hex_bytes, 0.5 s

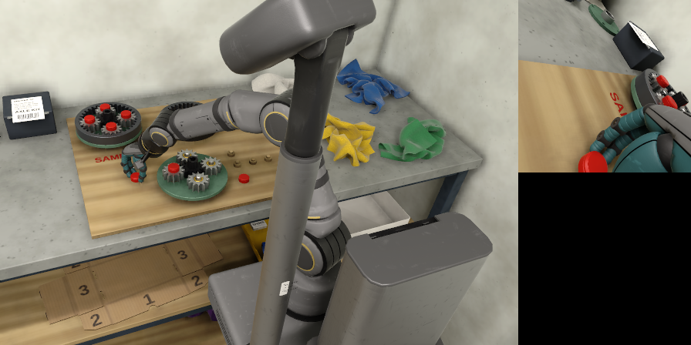R -231 788 917, 0 100 0, -78 0 63, 21, tips 13 22 104, 21 55 106, 5 56 105. Base. Camera 814, 6 63 77, 100 -10 0

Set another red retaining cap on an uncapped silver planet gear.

6EE5EA4B580A7F9722EC780C8167F37FA7F27FA7F77E77F7800800800
